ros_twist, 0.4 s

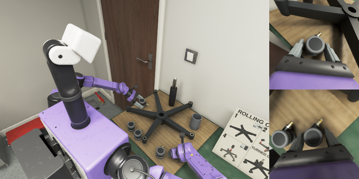R 422 -229 30, 33 34 -88, 72 -70 0, 70. L 618 193 31, 37 -69 -62, -88 -48 0, 70. Base. Camera -94 -414 904, 57 55 -62, 68 -74 -3

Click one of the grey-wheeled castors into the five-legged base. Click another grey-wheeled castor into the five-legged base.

right_twist: {linear: {x: 0.000, y: -0.001, z: 0.000}, angular: {x: 0.00, y: 0.00, z: -0.01}}
right_gripper: {position: 0.020}
left_twist: {linear: {x: 0.000, y: 0.000, z: -0.001}, angular: {x: 0.00, y: 0.00, z: 0.00}}
left_gripper: {position: 0.019}
cmd_vel: {linear: {x: 0.000, y: 0.000}, angular: {z: 0.000}}
